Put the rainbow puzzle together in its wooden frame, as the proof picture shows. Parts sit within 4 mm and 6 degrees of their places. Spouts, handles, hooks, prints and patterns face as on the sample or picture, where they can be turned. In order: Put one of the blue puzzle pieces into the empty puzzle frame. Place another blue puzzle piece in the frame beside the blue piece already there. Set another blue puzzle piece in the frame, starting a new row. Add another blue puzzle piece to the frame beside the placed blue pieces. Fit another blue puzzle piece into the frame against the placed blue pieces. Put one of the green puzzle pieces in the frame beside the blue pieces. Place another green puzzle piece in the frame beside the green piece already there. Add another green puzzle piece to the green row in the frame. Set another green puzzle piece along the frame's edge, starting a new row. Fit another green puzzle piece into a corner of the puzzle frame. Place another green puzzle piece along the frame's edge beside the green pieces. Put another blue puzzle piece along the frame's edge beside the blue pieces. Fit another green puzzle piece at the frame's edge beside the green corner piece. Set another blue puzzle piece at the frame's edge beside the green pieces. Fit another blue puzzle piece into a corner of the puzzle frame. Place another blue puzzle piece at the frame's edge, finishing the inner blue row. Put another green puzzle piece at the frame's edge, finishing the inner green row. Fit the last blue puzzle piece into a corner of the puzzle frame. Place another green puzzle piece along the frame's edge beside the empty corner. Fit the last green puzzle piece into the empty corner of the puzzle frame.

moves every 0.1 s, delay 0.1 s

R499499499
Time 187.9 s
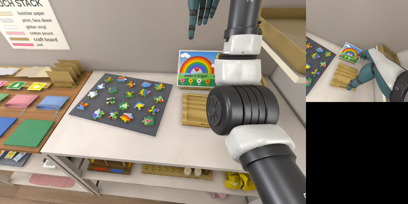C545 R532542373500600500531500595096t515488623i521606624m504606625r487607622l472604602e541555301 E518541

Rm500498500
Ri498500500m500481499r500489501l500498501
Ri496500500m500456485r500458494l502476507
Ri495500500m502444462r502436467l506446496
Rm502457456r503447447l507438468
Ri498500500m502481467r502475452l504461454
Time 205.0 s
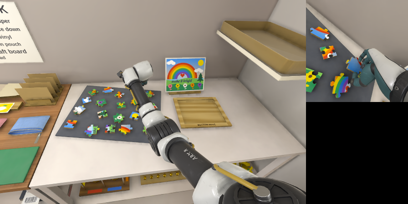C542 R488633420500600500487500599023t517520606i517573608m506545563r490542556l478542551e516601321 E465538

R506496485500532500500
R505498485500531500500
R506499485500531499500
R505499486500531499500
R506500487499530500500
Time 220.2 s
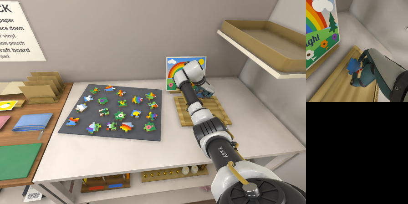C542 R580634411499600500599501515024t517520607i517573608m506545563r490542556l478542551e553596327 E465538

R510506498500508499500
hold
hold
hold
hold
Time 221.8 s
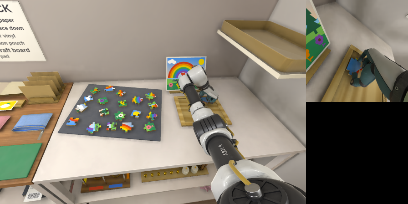C542 R585641411499600504600500505024t517520607i517573608m506545563r490542556l478542551e554597326 E465538

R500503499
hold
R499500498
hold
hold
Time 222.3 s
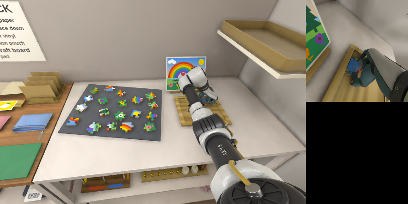C542 R585642411499600504600500505024t516520607i517573608m506545563r490542556l478542551e554597326 E465538

R500498498
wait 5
Rt500509498i502492498
R500497498t500502500i500498500
Rt500498500i500501500
Rt498496500i499504499
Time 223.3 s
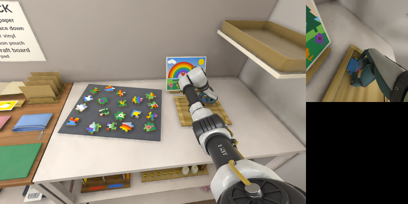C542 R585642411499600504600501505024t516520607i517573608m506545563r490542556l478542551e554597326 E465538

hold
Rt500498500i499503500m500500501r500500501l500500501
Rm500499505r500500503l500498504
R499495498t501499500i500502500m500498507r500499503l501497504
R499490498m500498508r500498507l501499503
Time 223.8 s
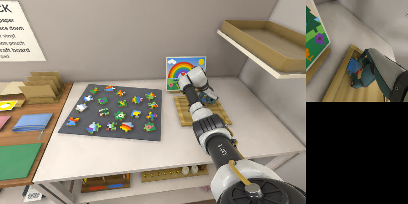C542 R585642411499600504600500505029t516516607i516577608m506544564r490542557l478542552e554597326 E465538

R495483497499497499500i500501500m500500506l501498503
R487478495498493499500m500501504r500500504l501499503
R472478491498486499500r500500502
R456482487498478500500m500500502r500500502l500500502
R442488484498471500500m500500501
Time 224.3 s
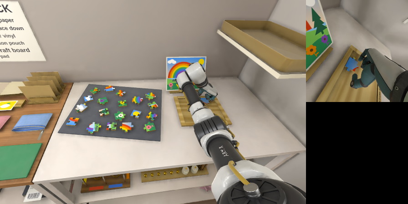C542 R577634409501600502598499517030t516516607i516578608m506544573r490540565l479539557e556602322 E465538

R436494483499468500500
R435498482499467500500l500500501
R435499482500466500500
R433498483500466501500
R434499483500467501500
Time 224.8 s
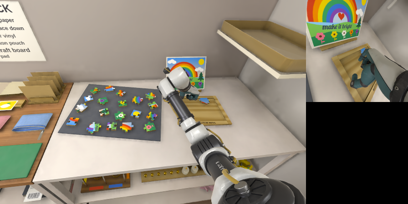C542 R549633402501600500578499562030t516516607i516578608m506543574r490540566l479539559e554613314 E465538

R434499483500467500500
R435499483500466500500
R434498483499466500500
R435498483499466501500
R433498482500466501500
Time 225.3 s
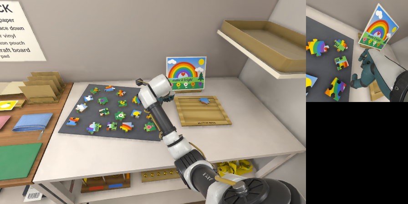C542 R517633394501600500532499595030t516516607i516578608m506543574r490540566l479539559e539621305 E465538

R434498482500466501500
R433499482500466500500
R435499483500467500500
R434499483500466501500
R435498483500466501500
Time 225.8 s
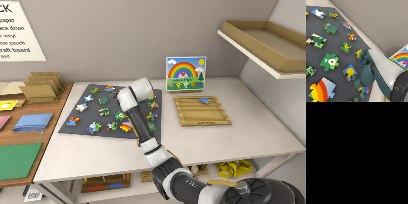C542 R484633385501600500474500597030t516516607i516578608m506543574r490540566l479539559e520623299 E465538

R434498483500466501500
R434498482500466500500
R435499482500467500500
R435498482500467500500
R435499482500467501500
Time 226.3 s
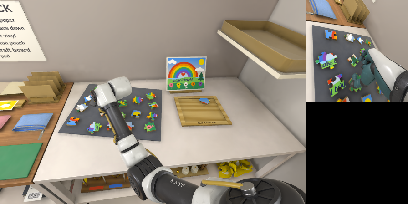C542 R449633376501600500422501563030t516516607i516578608m506543574r490540566l479539559e499614298 E465538

R438499483500468501500
R442501484500470501500
R449504486500473500500
R461509490500480500500
R473512492500486501500
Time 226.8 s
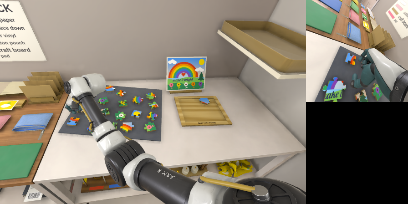C542 R423634370501600500402501520030t516516607i516578608m506543574r490540566l479539559e488601302 E465538

R485511495501492501500
R495506497
hold
R501499499
hold
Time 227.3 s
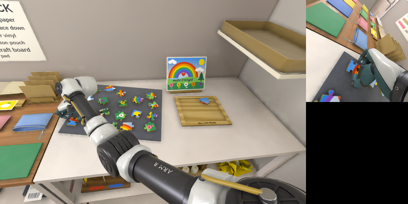C542 R415639367500600501400500506030t516516607i516578608m506543574r490540566l479539559e485595304 E465538

R500499499
R500503499
R501507499499501500500
R501509499
R501507499
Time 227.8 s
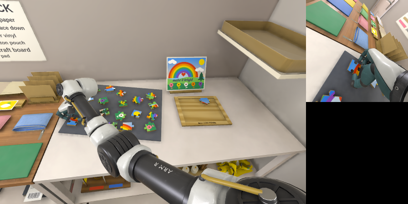C542 R415641368500600500400500507030t516516607i516578608m506543574r490540566l479539559e485595304 E465538

R500504498
hold
hold
hold
R500497499t501512499i501488500
hold
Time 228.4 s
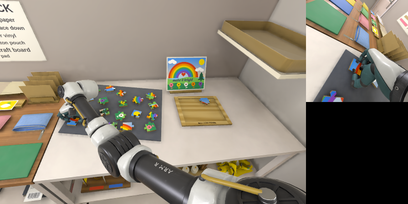C542 R415643368500600500400500507030t516516607i516578608m506543574r490540566l479539559e485595304 E465538

R500497499i501489500
Rt500500499i500498498
Rt500504498i501494496m500500497r500500498l500501498
Rt500509497i502489494r500500497l501501497
Rt501511497m500500497
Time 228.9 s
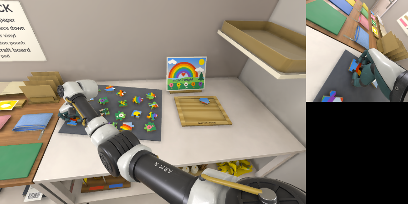C542 R415642368500600500400500507023t516520607i517573607m506544572r490540564l479539557e485595304 E465538

Rt501512497i502488496m500500497r500500497l501501498
Rt501513496m500500497r500500497l500500498
Ri502487495m500500497l500500498
Rm500500497r500500497l500500498
hold
Rm500500497r500501497l500501498
hold
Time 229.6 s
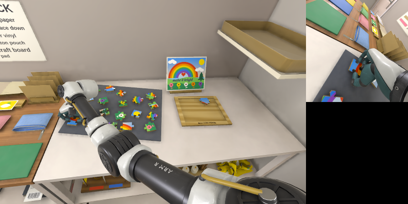C542 R415642368500600500400500507023t516520607i517573608m506544566r491541558l479540553e485595304 E465538

Rm500500497l500501498
Rm500501498r499501498
hold
hold
R500499499
Rm500501499r500502499l500501500
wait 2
R500495499
R501490499
R505482500501503500500
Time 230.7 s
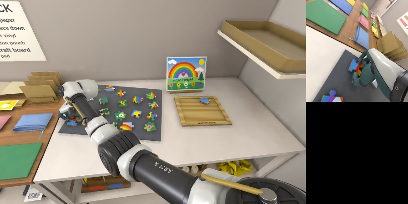C542 R415642368500600500400500507024t517520607i517573608m506546562r490543556l478542551e485595304 E465538

R512477501501507500500
R526478505500514500500
R540483510500521500500
R552490513500528500500
R555495514500530500500
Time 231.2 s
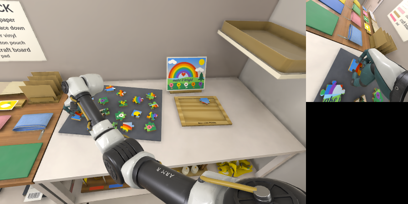C542 R427633371500600500404500529024t517520607i517573608m506546562r490543556l478542551e492606300 E465538

R559497515500532500500
R560498516500533499500
R562499516500534499500
R563499516500534499500
R563499516500534500500
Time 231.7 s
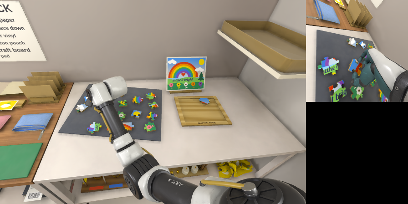C542 R453633378500600500430499571024t517520607i517573608m506546562r490543556l478542551e503616297 E465538

R562498516500534500500
R562499516499534499500
R561498516499534499500
R562498516500534499500
R562498516500534499500
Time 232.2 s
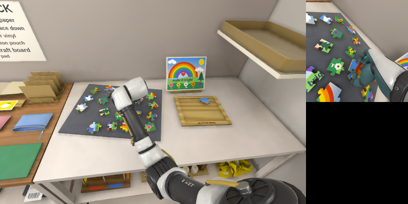C542 R484633387500600500481500598024t517520607i517573608m506546562r490543556l478542551e519622300 E465538

R562498516500534499500
R562498516500534500500
R562499515500533500500
R563498516500534499500
R562498516500534499500
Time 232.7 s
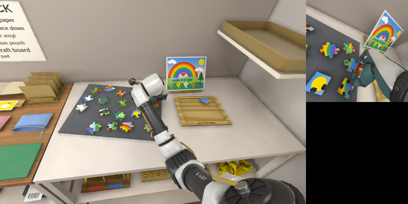C542 R515633396499600500538501592024t517520607i517573608m506546562r490543556l478542551e535620307 E465538

R562497516501535499500
R562498516500534499500
R562498516500534500500
R562498516500534500500
R561499515501533499500
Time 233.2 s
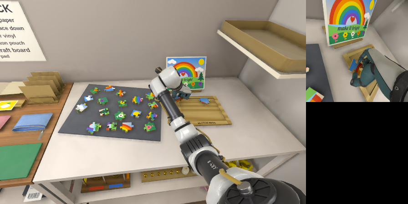C542 R546633404499600500583501556024t517520607i517573608m506546562r490543556l478542551e546611317 E465538

R556502513500530499500
R548507511500526499500
R534511507500519499500
R521513504501512499500
R509509501501506500500
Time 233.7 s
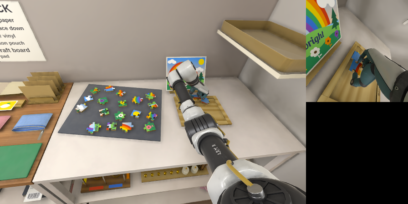C542 R572636411500600499599500511024t517520607i517573608m506546562r490543556l478542551e547597327 E465538

R503503500
hold
hold
hold
hold
hold
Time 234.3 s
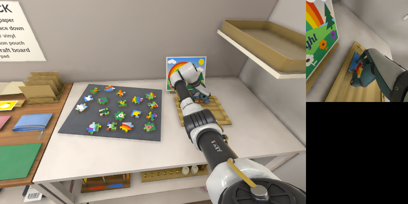C542 R574639412500600500600500506024t517520607i517573608m506546562r490543556l478542551e546595329 E465538

R499497497
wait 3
R500498498
R500499498
R500501497
R499502497
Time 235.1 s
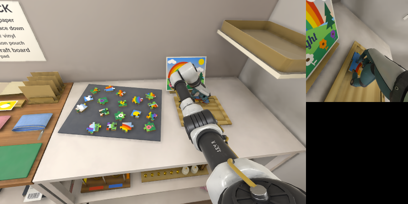C542 R574639412500600500600500506024t517520607i517573608m506546562r490543556l478542551e546595329 E465538

R499502498
R500501498
R500500498
R500500498
hold
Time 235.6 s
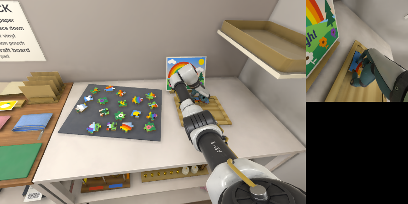C542 R574641412500600500600500506024t517520607i517573608m506546562r490543556l478542551e546595328 E465538

hold
hold
Rt500507498i501493498
R499497498t500499500i500499500
Rt499498500i500502500
Rt499496500i500504500
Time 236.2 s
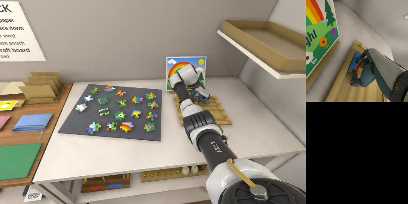C542 R574641412500600500600500506025t516519607i517573608m506546562r490543556l478542551e545595329 E465538

hold
Rt500498500m500499504r500499502l500499501
Rm500498507r500498506l501498505
Rt500501500m500499508r500498504l500499503
Rm500499507r500497504l501498505
